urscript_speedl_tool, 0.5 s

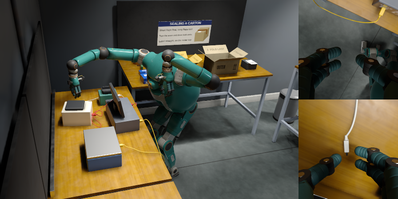R -496 973 1786, 0 100 2, 71 1 -71, 20, tips 0 -19 146, 12 18 147, -12 18 146. L 126 772 1477, 0 100 -1, -60 0 80, 22, tips 0 21 145, 12 -19 146, -12 -19 147. Base. Camera 1050, 2 48 87, 100 -4 0

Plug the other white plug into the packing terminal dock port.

speedl(in_tool([0.000, 0.000, 0.000, 0.00, 0.00, 0.00]), a=5) # right
rq_move(214) # right
set_thumb([0.000, 0.000, 0.000]) # right
set_index([0.000, 0.000, 0.000]) # right
set_middle([0.000, 0.000, 0.000]) # right
speedl(in_tool([0.000, 0.000, 0.000, 0.00, 0.00, 0.00]), a=5) # left
rq_move(210) # left
set_thumb([0.000, 0.000, 0.000]) # left
set_index([0.000, 0.000, 0.000]) # left
set_middle([0.000, 0.000, 0.000]) # left
set_base([-0.005, -0.001, -0.004])
